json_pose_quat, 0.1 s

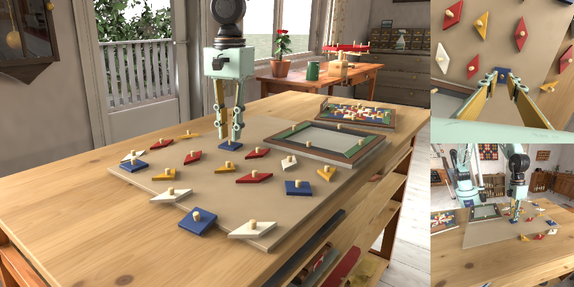R 743 403 891, -1 0 -100, 99 13 -1, 30. Camera 152 1122 1198, 63 -70 -35, -75 -67 -2
{"arm": {"position": [0.743, 0.403, 0.891], "rotation": [0.001, -0.658, -0.753, 0.003], "gripper": 0.030}}

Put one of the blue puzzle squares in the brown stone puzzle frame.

{"arm": {"position": [0.743, 0.403, 0.877], "rotation": [0.001, -0.658, -0.753, 0.002], "gripper": 0.028}}
